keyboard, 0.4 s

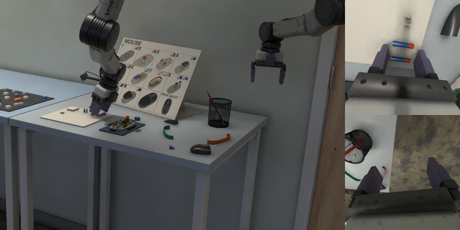R 370 345 1792, 0 100 0, 100 0 -8, 94. L -249 510 1838, -31 94 15, 44 0 90, 54. Base. Camera 542, 2 27 96, 100 -6 0

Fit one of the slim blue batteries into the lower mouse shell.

L> x21
